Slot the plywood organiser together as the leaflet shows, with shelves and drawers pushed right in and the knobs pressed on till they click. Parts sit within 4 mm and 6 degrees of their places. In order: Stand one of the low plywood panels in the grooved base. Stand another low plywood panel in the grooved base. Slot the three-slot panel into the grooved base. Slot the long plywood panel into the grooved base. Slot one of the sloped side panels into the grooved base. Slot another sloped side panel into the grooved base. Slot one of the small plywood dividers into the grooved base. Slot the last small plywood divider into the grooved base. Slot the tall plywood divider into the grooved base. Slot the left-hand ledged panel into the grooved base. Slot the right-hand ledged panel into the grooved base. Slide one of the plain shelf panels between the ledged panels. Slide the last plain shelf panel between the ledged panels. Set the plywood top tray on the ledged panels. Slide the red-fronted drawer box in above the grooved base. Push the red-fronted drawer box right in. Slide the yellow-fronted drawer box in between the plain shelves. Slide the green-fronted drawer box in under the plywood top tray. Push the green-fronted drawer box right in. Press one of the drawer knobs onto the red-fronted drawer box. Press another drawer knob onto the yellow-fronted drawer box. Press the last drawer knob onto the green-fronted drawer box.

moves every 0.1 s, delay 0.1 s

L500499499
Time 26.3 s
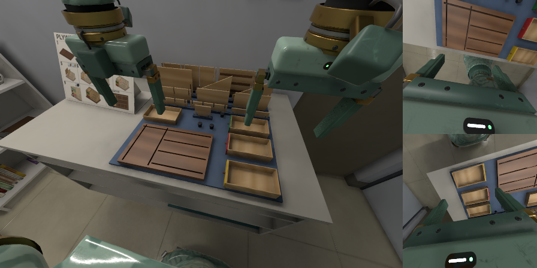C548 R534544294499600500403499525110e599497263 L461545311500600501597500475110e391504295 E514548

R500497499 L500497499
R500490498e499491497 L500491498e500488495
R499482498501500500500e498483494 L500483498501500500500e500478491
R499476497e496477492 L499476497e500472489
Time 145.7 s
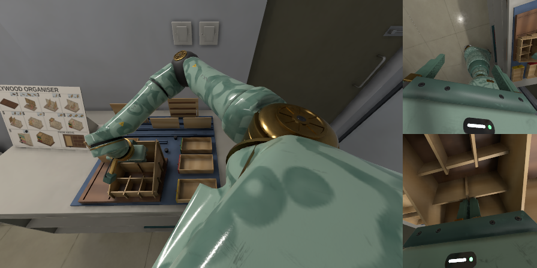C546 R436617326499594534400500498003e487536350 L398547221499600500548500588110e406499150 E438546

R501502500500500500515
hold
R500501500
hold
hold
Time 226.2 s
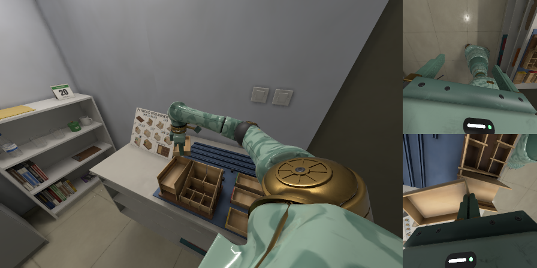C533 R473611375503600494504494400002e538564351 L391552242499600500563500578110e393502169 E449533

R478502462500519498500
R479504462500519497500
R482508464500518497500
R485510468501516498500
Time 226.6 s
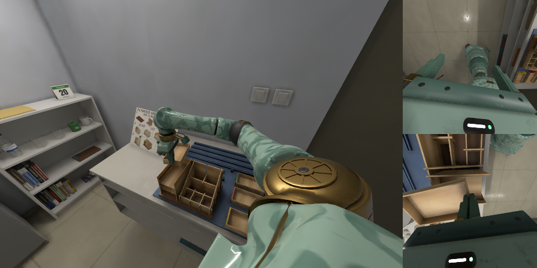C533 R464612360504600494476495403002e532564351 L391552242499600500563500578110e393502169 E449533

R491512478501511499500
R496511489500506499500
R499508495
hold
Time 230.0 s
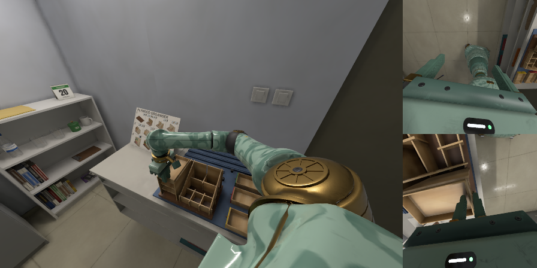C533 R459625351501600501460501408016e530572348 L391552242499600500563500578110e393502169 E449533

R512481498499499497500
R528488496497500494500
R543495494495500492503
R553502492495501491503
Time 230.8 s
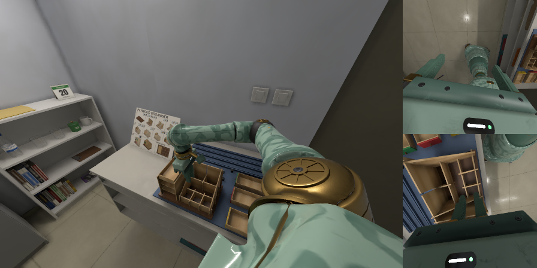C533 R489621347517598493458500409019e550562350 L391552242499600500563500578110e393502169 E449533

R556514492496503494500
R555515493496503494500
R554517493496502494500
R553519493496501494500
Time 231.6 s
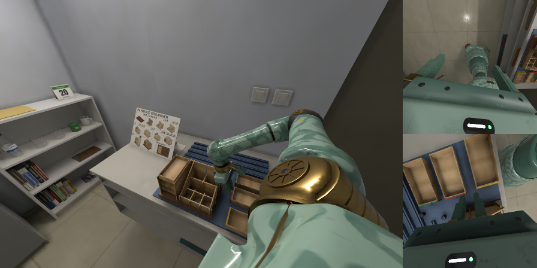C533 R531635341532593482454499411019e576549341 L391552242499600500563500578110e393502169 E449533

R521536502496494489500
R509530502498495492500
R502522501499497495500
R499511501
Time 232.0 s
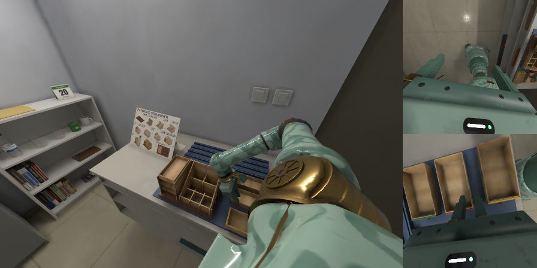C533 R542650341546586480460500408019e573557342 L391552242499600500563500578110e393502169 E449533

hold
hold
hold
hold
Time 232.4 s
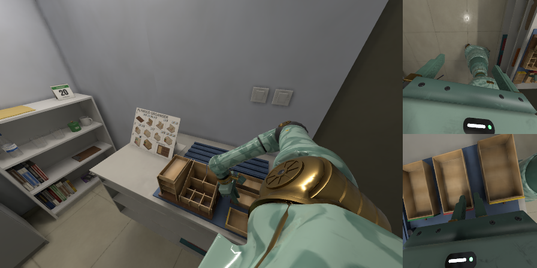C533 R542652342547586480461500408019e571560342 L391552242499600500563500578110e393502169 E449533

hold
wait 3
R499507499
R499514499
R499518499
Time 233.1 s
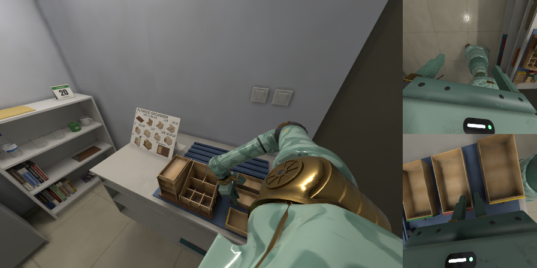C533 R541654342547586480461500408019e571560342 L391552242499600500563500578110e393502170 E449533

R499516500
R500510500
R500503500500500499481
hold
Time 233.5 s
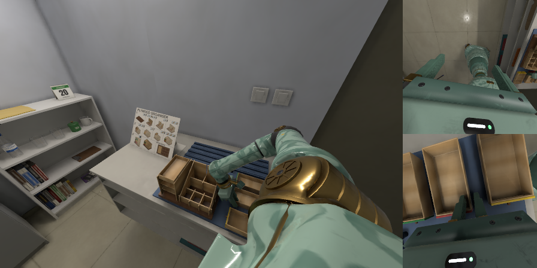C533 R542659342547586480461500408015e569564342 L391552242499600500563500578110e393502169 E449533

hold
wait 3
R500490500
R499482499
R499479494501498499500
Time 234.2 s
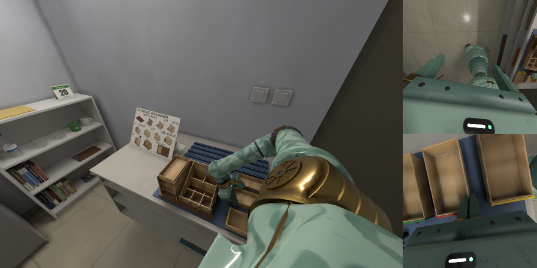C533 R542658341547586480460501408002e569563342 L391552242499600500563500578110e393502169 E449533

R499481485503495498500
R498481473504489497500
R495480463504485496500
R492479458504482495500
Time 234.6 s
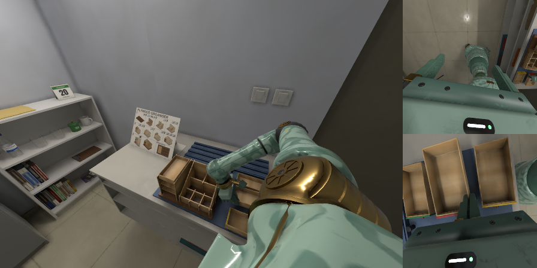C533 R541650336550585487468505405002e571560342 L391552242499600500563500578110e393502169 E449533

R490480457503482494500
R487481458501481493500
R484482460500481494500
R480484463498481494500
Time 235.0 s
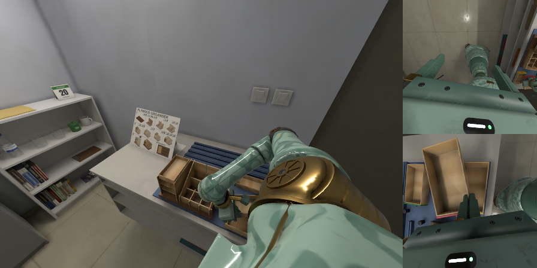C533 R536642318557582505494510401002e564567343 L391552242499600500563500578110e393502169 E449533

R476487465497481494500e436521509
R471490469495481495500e424511508
R467492473494482495500e421501505
R463496478492483496500e429499497
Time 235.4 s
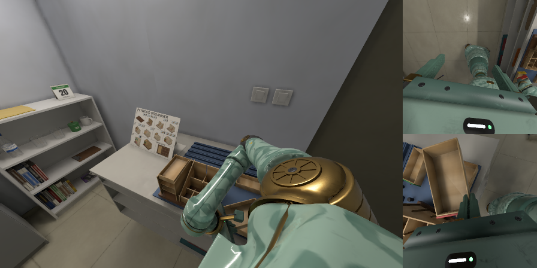C533 R527637305559579517519507402002e539576346 L391552242499600500563500578110e393502169 E449533

R458500482491483497500e438499491
R452504487490484498500e450501488
R447508491490484500500e461504486
R445512496490485502500e468504485
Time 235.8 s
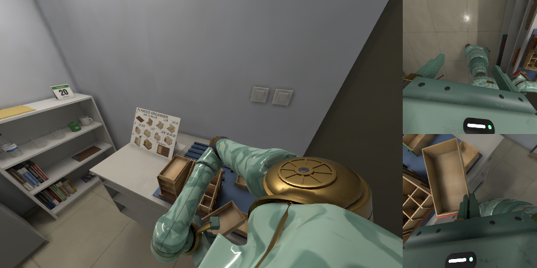C533 R508636296558578523546493411002e513576343 L391552242499600500563500578110e393502169 E449533

R444515500491486503500
R443517503493486504500
R444519505495486505500e480511483
R444519508498486507500
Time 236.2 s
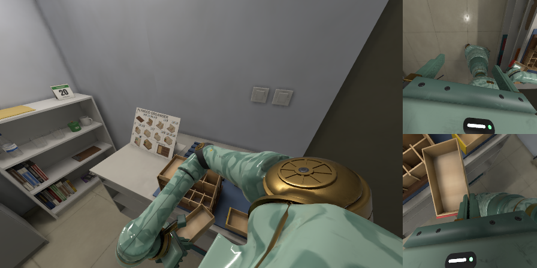C533 R488641296552582524561484423002e501579337 L391552242499600500563500578110e393502169 E449533

R445519510501486507500
R447519512504485507500
R450519516506484507500
R462515523508485506500e499520482
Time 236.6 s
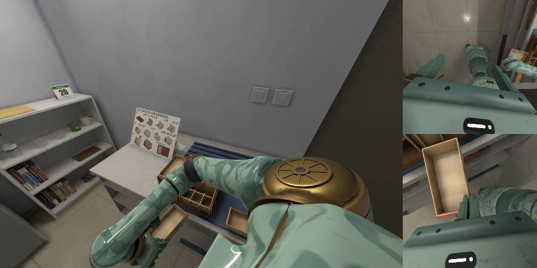C533 R462650300539586534579488439002e492584327 L391552242499600500563500578110e393502169 E449533

R476511529508488505500
R492506529506493503500
R503502525503497502500
R506500516
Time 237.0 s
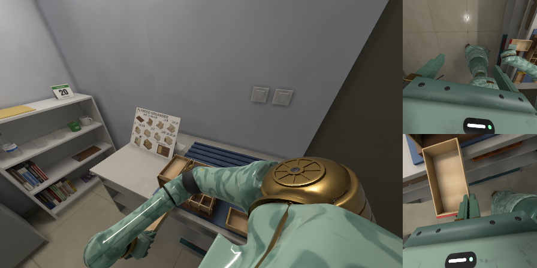C533 R451655310528584547588498453002e493590323 L391552242499600500563500578110e393502169 E449533

hold
R501500501501500500500
hold
hold
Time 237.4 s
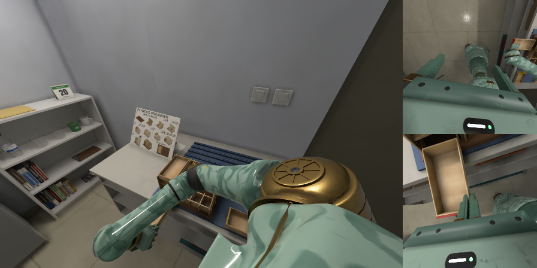C533 R452655314526583549588499453002e496590325 L391551242499600500563500578110e393502169 E449533

hold
hold
R500497500498500501500
R499495501495501503500
R499491503492501505500
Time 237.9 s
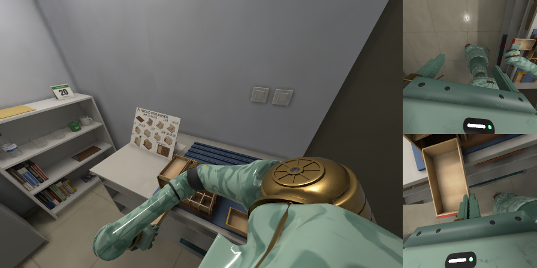C533 R452654314526584547588499453002e496590326 L391552242499600500563500578110e393502169 E449533

R499489504489502507500
R499488506488502507500
R500489508489502507500
R502492511493501505500
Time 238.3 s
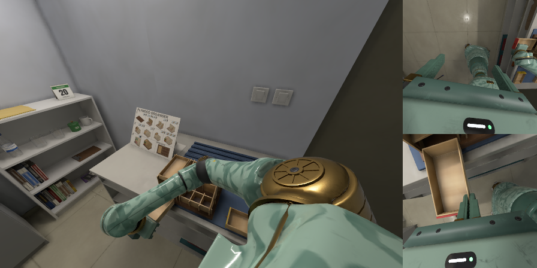C533 R451650316518593533587500451002e503588331 L391551242499600500563500578110e393502169 E449533

R504495511
R503498507
R500499503500500500500
R497499502
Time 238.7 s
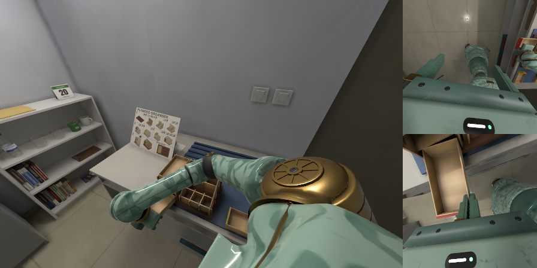C533 R452649319516595528587500450002e508587335 L391552242499600500563500578110e393502169 E449533

R496498502
hold
R501501502502499499500
R506506505507496497500
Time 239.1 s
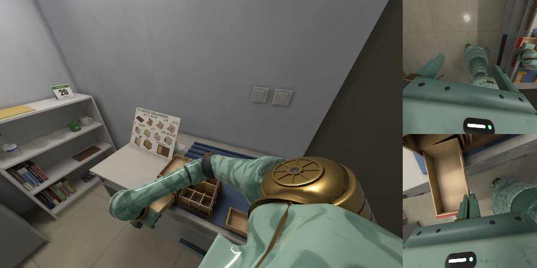C533 R451648320516595528587500450002e508587335 L391552242499600500563500578110e393502169 E449533

R510511507511494495500
R513512508511493495500
R513510508509493496500
R509506506
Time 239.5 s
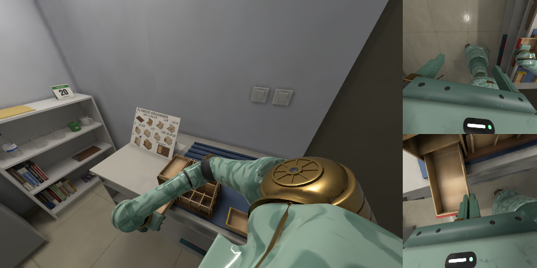C533 R456653323519589542591500458002e507588333 L391552242499600500563500578110e393502169 E449533

R503502502502499499500
hold
hold
R504500508
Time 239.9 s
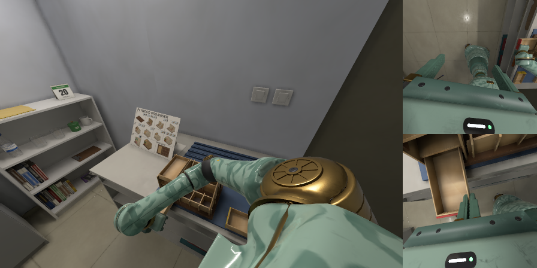C533 R457654324520587545592500460002e508589333 L391552242499600500563500578110e393502169 E449533

R509501518501500500500
R514501530
R517501536502500499500
R516501533
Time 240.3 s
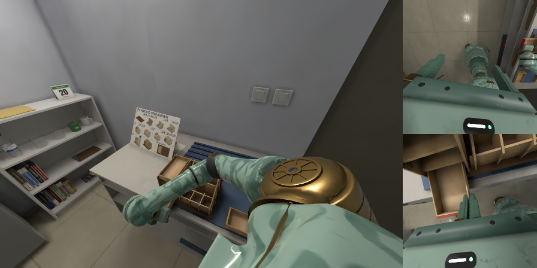C533 R461654333520587546592500460002e512588336 L391552242499600500563500578110e393502169 E449533

R511501525501500500514
R505500513
hold
hold
